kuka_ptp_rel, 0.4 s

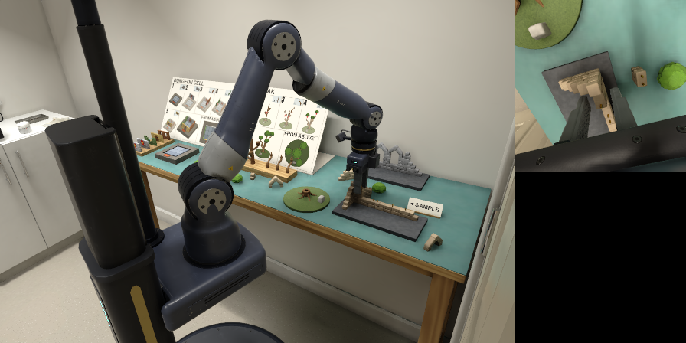R joints 15 38 86 0 56 -118, 509 -120 69, 0 0 -100, 97 23 0, 30. Torso joints 461. Base. Camera -256 -647 598, 53 72 -46, 78 -62 -7

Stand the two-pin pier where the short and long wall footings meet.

PTP_REL {A1 -1.82, A2 1.18, A3 -8.71, A4 -0.28, A5 7.97, A6 4.04}
